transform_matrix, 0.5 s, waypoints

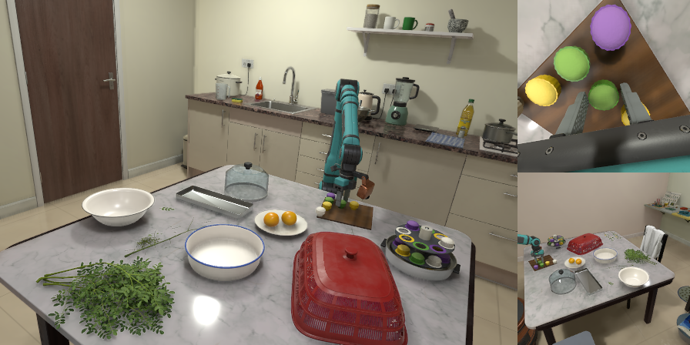R 490 218 36, 0 0 -100, -98 20 0, 47. Base. Camera 1876 662 654, -79 -51 -34, -57 82 9
matrix: -0.202 -0.979 0.002 0.490 -0.979 0.202 0.000 0.218 0.000 -0.002 -1.000 0.036; gripper: 0.047
base: 0.000 0.000 0.000

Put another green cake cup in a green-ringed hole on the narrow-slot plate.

matrix: -0.202 -0.979 0.003 0.492 -0.979 0.202 0.000 0.222 0.000 -0.003 -1.000 0.068; gripper: 0.037
